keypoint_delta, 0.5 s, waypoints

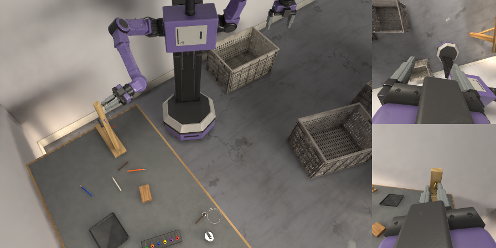R -406 1075 808, -75 5 -66, -64 -28 71, 19. L 453 862 1143, 0 100 0, -99 0 -10, 94. Base. Camera 1503, 0 84 54, 100 1 0

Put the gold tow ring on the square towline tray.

R505460484488567533496569529 L500500500 B500500500
